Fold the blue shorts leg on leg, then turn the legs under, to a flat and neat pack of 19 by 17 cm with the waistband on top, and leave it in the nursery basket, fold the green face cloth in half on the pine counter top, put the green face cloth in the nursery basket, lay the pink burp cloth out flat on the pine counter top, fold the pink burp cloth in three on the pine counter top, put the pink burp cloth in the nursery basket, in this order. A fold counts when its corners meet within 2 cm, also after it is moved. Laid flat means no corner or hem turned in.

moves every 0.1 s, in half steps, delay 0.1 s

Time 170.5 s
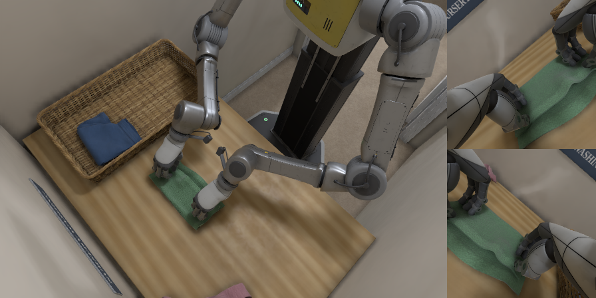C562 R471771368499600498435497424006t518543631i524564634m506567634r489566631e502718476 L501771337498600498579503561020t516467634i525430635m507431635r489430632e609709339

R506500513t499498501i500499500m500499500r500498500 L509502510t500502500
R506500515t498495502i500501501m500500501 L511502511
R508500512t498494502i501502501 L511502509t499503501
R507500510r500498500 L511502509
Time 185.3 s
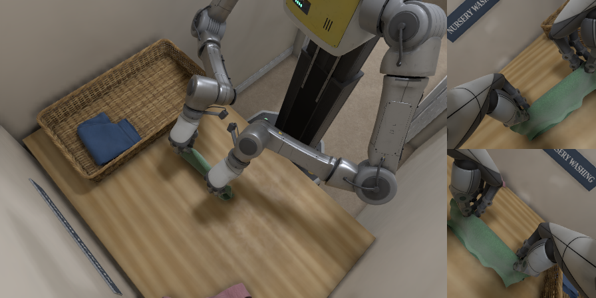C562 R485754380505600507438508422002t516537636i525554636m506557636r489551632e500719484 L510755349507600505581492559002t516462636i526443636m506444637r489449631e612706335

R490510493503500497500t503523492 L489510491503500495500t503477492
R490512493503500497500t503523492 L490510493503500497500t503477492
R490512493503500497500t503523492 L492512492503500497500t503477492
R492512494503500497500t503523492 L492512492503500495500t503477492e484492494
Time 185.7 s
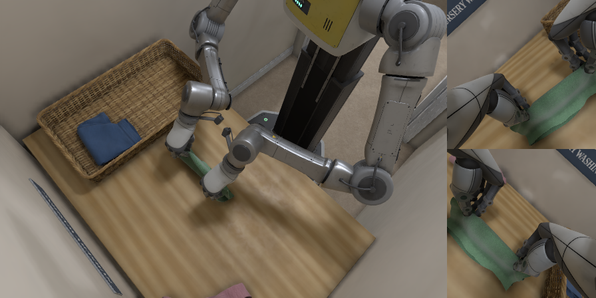C562 R482757378508599510438513422002t516537636i525554636m506557636r489551632e499718480 L507757347510599507580487558002t516462636i526443636m506444637r489449631e609705335

R492514494503500497500t503523492 L491514490t503477492e482494495
R492514494t503523492 L490514493501500498500t503477492
R492512494501500498500t503523492 L492514494503500497500t503477492
R492512494503500497500t503523492 L492512494t503477492
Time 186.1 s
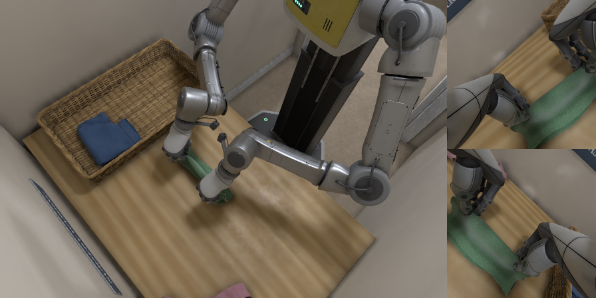C562 R481760376510599513439516423003t516537636i525554636m506557636r489551632e499717478 L505760345513599509580484558002t516462636i526443636m506444637r489449631e606704334

R493514496t503523492 L495514495501500498500t503477492
R493514498502500499500t503523492 L495514495t503477492
R495512497t503523492 L495512495501500498500t503477492
R495512497501500498500t503523492 L497512497t503477492
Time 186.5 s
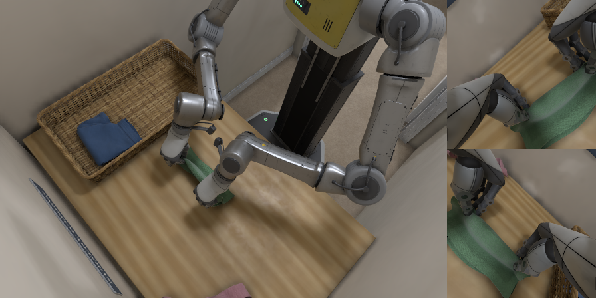C562 R479764375512598515439519423003t516537636i525554635m506557636r489551632e498716475 L504764344515598511580482557002t516462636i526443636m506444637r489449631e604704334

R498512499t503524492 L497512497501500498500t503477492
R498510499502500499500t503524492 L498510499t503477492
R498508501t503524492 L498508499t503477492
R498504501t503524492 L500504500t503477492
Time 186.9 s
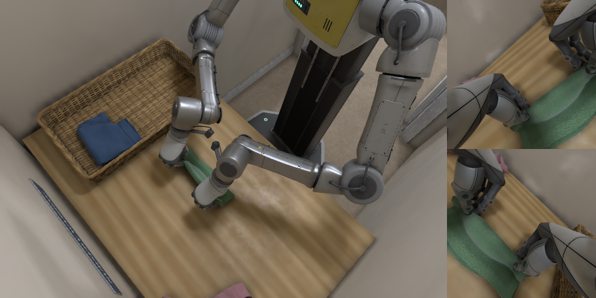C562 R478767374513598516439520423003t516537636i525554635m506557636r489551632e498716474 L503767343517598512579479557002t516462636i526443636m506444637r489449631e603705335

Rt503524492 Lt503477492
Rt503524492 Lt503477492
Rt503524492 Lt503477492
Rt503524492 L501500502t503477492
R498500501t503524492 L500500500t503477492
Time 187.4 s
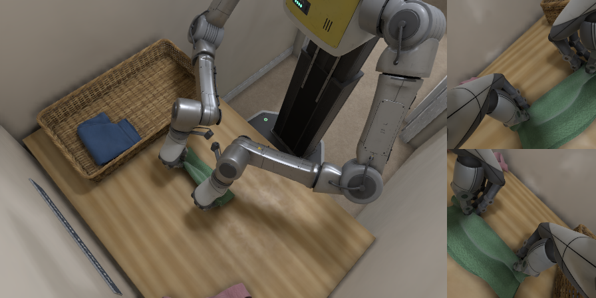C562 R478767374513598516439521423003t516537636i525554635m506557636r489551632e498716473 L503767343516598512579480557002t516462636i526443636m506444637r489449631e602705335

R496500499t503524492 L498498499t503477492
R495498497t503524492 L495498497t503477492
R493498496t503524492 L495500495t503477492
R492500494t503524492 L494500493t503477492
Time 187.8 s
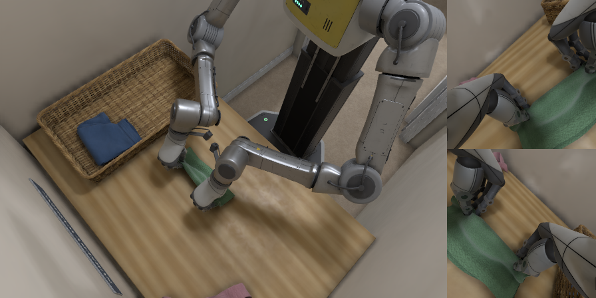C562 R477767373513598516439521423003t516537636i525554635m506557636r489551632e498715473 L502768342517598512579479557002t516462636i526443636m506444637r489449631e602705335

R492500494t503524492 L492498494t503477492
R492500494t503524492 L495498495t503477492
R493500496t503524492 L495498497t503477492
R495498497t503524492 L498500499t503477492
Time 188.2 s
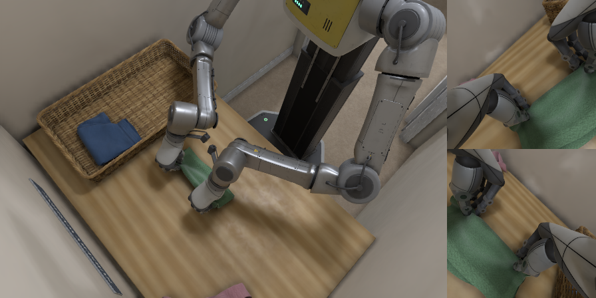C562 R475768371513598516439521423003t516537636i525554635m506557636r489551632e498714471 L500768340517598512579480557002t516462636i526443636m506444637r489449631e600704335

Rt503524492 Lt503477492
Rt503524492 Lt503477492
Rt503524492 Lt503477492
Rt503524492 Lt503477492
Rt502520493i498492497m501495497r500502500 Lt502480493i497509496m500506496r500497500
Rt500507497i501507502m501505499r500508500 Lt500494497i499496500m501495499r500492500
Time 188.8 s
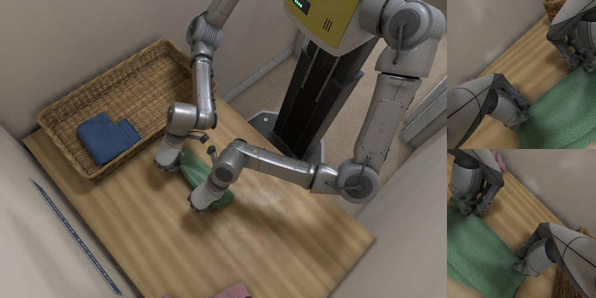C562 R475768371513598516439521423003t516537636i525554635m506557636r489551632e497714470 L500768340516598512579480557002t516462636i526443636m506444637r489449631e600704335

Rt499492498i500517501m500516500r500519500 Lt498509499i500484501m501482499r500481501
Rt498486499i500521501m500514500r500521500 Lt498516499i500482500m500477500r500479500
Rt497484500i499519499m500516500r500514500 Lt497517500i499481499m500484499
Rt499492500i500511498m500508499r500510500 Lt499509499i499492498r500490499
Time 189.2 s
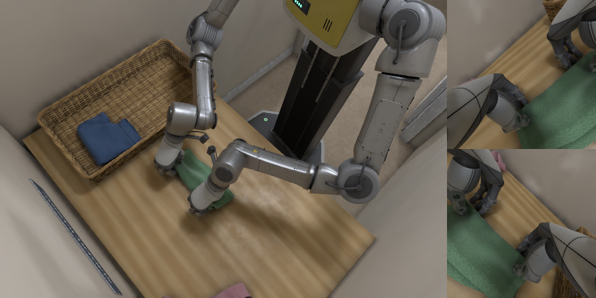C562 R475768371513598516439521423028t515528634i525572637m507572636r489572632e497714470 L500768340516598512579480557030t515472634i526427637m507424636r489429632e600704335

Ri500503499 Lt500502500i499498499m500500499
Ri500500499 Lr500497500
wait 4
L500496500
R498494501 L498492499
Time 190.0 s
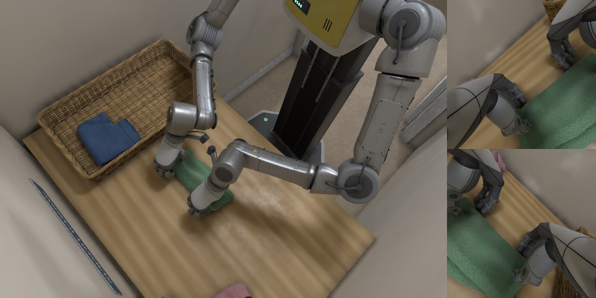C562 R475768371513598516439521423039t514523634i525578635m507578635r488579632e497714470 L500768340516598512579480557038t514476634i525422635m507422635r489422631e600704335

R496490499 L498490499
R495490497 L495490497
R495490497498500501500 L495490495499500502500
R495488495497500503500 L493488496497500503500
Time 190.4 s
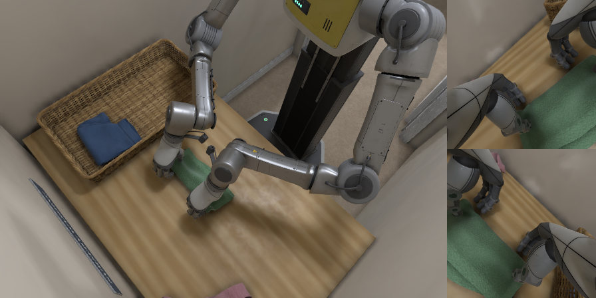C562 R474767370513598516439521423039t514523634i525578635m507578635r488579632e497713469 L499767339516598512579480557038t514476634i525422635m507422635r489422631e599704335

R493488496495500504500 L495488495495500505500
R495488497493500504500 L495486497495500505500
R498488499495500504500 L498486499497500505500
R498486501495500505500 L498486501497500505500
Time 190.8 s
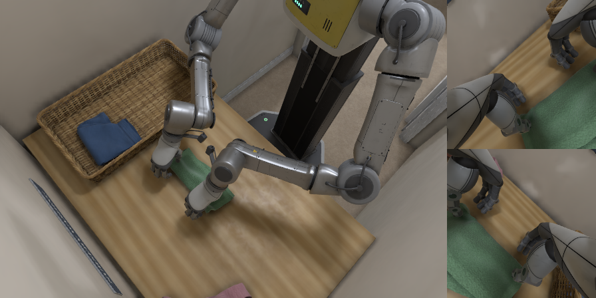C562 R472765368511599513439517423039t514523634i525578635m507578635r488579632e496713470 L498765338513599509580484558038t514476634i525422635m507422635r489422631e600703334

R499486502e491496505 L500488500495500505500
R501488502497500503500 L501488502
R502488501495500504500 L501488504497500505500
R502488501495500504500 L501488502497500505500
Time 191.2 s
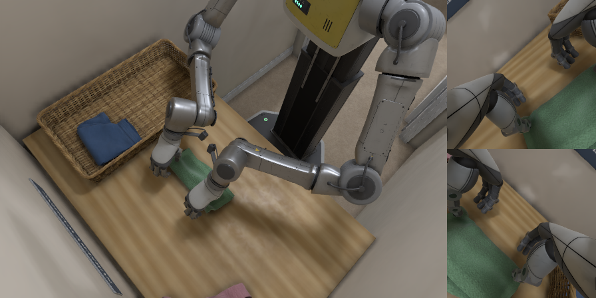C562 R472762368508599510438513422039t514523634i525578635m507578635r488579632e495713471 L497762337510599507581488558038t514476634i525422635m507422635r489422631e601703334

R501488504497500503500 L502488501497500503500
R501490502497500503500 L502488501497500503500e501494496
R501492502497500503500 L501490502497500503500e501494496
R501492502496500501500 L501492502499500502500
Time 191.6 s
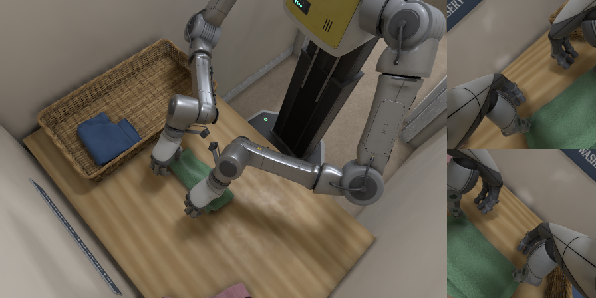C562 R472760368505600507438509422039t514523634i525578635m507578635r488579632e496714472 L497760337507600505581491558038t514476634i525422635m507422635r489422631e602703334

L501494502499500502500
R501496502
R501496502
hold
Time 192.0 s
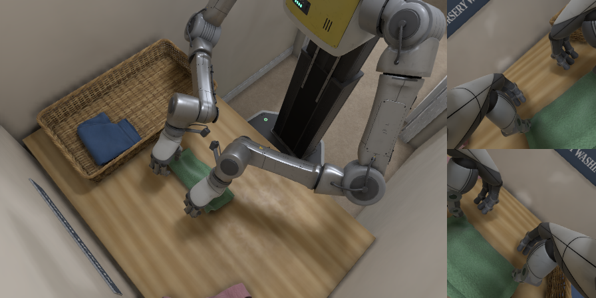C562 R472759368505600506438507422039t514523634i525578635m507578635r488579632e496714473 L497759337506600504581493558038t514476634i525422635m507422635r489422631e603703333

hold
R506498507499500502500t501503500i500497500m500497500r500496500 L506498507499500502500t501496500i500503500m500503500r500503500
R511498509497500503500t501507500i500494500m500494500r500492500 L510498512t501493500i500507500m500506500r500507500
R514500513495500504500t502510500i500491500m500491500r500490500 L513500515497500505500t502490500i500509500m500509500r500509500
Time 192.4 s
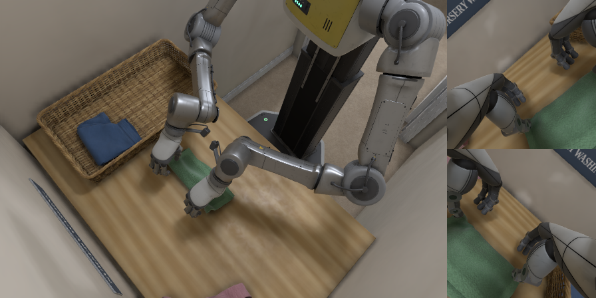C562 R472759368504600505438507422038t514523634i525577635m507577635r488578632e496714474 L497759337505600504581494558037t514476634i525423635m507423635r489422631e603703334

R516502512495500504500t502511500i500490500m500490500r500489500 L513500517495500505500t502489500i500510500m500510500r500510500
R518502514493500506500t501507500r500496500 L516502519495500505500t500498500i500502500m500501500r500505500
R518502514493500506500t500503499i500498499m500499499r500496499 L516502519495500505500t500495499i500504499m500501500r500505500
R519506516493500506500t500498500i500499500m500499500r500497499 L518504520494500508500t500501500i500502500m500501500r500501500
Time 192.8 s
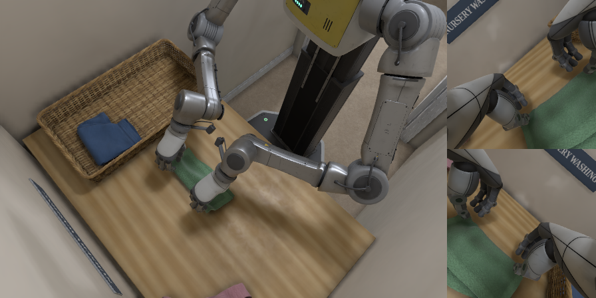C562 R475759370501600501438501422015t516535634i525566635m506566635r489566632e499717478 L500759340501600501581498559016t516465634i525433635m507432635r489433631e607706335

R521504517493498506500t500501501i500497501m500497501 L518504520494500508500t501497500i500504500m500505500r500503500
R522506519493498506500t500502501i500497501r500499500 L520506521494500508500i500503500m500505500
R523506516491500505500t501504500i500497500m500497500 L520506521494500508500i500501500m500501500
R524508520491500507500t501507498i500495498m500497499 L523508523494500510500t501492498i500504499m500501499
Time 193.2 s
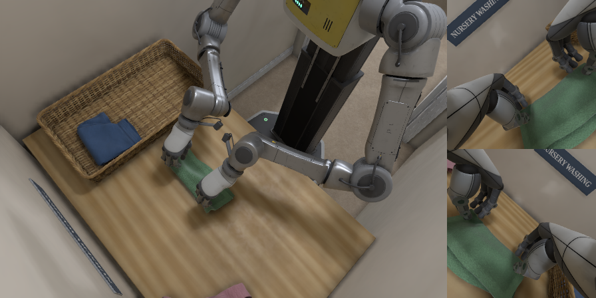C562 R479761373497600496439495421011t516536635i525564636m506564636r489563631e502720483 L503761344496600497581505558011t516463634i525436635m507435635r489436631e612709338

R527508522491500507500t500501500i500499500m500499500 L523508525494500510500t500501500i500499500m499500500e527512513
R529510521490500507500i500501500 L524510527493500510500t500496499i500502500m500502500
R526510520490500507500m500501500 L523510525493500510500t500491497i499505498m500504499
R522512519491500507500 L518512520494500508500t501486495i499508497m500505498
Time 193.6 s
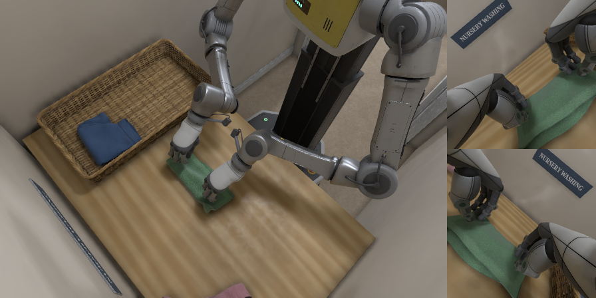C562 R484763377492599489439487422006t517539634i525562635m506562635r489563631e508724490 L508763349489599492580514558007t517460633i525437635m506436635r489437631e619712342

R516514514495500505500e514506519 L514514515497500505500t499504501i500498500m500499500
R508518508 L509516510499500502500t498505502i500498501m500498501
R503518503 L504518505i500499501
R502518501 L501518502t500496499i500503500m500501500
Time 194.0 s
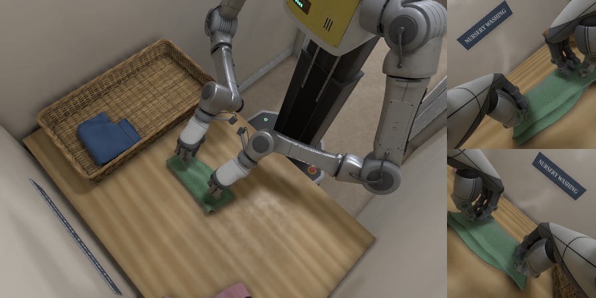C562 R487766379488598485439481423008t517538634i525562635m506563635r489563631e512725495 L511766352485598489580519558002t517457633i524439634m506438634r489437631e623714346

R501518502498500501500 L501518502t499502501i501498501m500499501
R501516502 L501516502t499504502m500500501
R501514502 L501516502t499505502i500497501
hold
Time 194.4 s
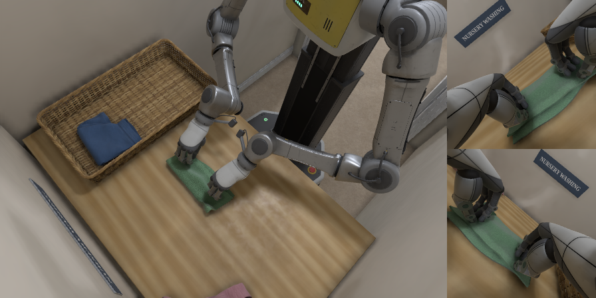C562 R487770379488598485439481423008t517538634i525562635m506563635r489563631e513726495 L510770352485598489580519558005t517459634i525438635m506437635r489437631e623716347

R501504502 L502502501t500502500
Lt500503500
R501502502 Lt499504500
Rt500498500i500501500m500501500r500501500
